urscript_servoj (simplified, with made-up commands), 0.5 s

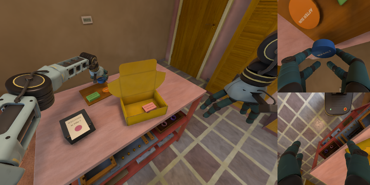R joints 129 59 -107 112 -66 98 142, 412 -239 219, 0 0 -100, 0 100 0, 112, tips 19 -66 131, 19 66 131, -19 66 131, -19 -66 131. L joints 96 33 -112 39 -84 51 112, 738 394 86, 53 12 -84, -22 97 0, 51, tips 19 33 131, 19 -35 131, -19 -16 128, -19 16 128. Torso joints 623. Base. Head 10 41. Camera 137 14 511, 74 13 -66, 17 -99 0
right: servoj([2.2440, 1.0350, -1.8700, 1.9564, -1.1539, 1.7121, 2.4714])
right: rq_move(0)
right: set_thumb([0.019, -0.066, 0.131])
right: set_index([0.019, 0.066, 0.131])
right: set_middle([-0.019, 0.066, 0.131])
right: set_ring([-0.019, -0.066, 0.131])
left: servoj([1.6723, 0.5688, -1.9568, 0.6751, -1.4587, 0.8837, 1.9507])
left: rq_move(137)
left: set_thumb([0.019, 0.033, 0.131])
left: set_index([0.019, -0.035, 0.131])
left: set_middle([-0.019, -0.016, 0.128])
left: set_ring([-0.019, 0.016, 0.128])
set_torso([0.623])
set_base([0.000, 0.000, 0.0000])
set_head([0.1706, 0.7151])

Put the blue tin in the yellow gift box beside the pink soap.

right: servoj([2.2463, 1.0344, -1.8684, 1.9558, -1.1518, 1.7146, 2.4721])
left: servoj([1.7354, 0.6640, -2.0006, 0.8512, -1.4519, 0.8935, 1.9734])
left: rq_move(171)
left: set_thumb([0.019, 0.020, 0.129])
left: set_index([0.019, -0.014, 0.127])
left: set_middle([-0.019, -0.014, 0.127])
left: set_ring([-0.019, 0.015, 0.128])
set_torso([0.622])
set_base([0.000, 0.000, 0.0001])
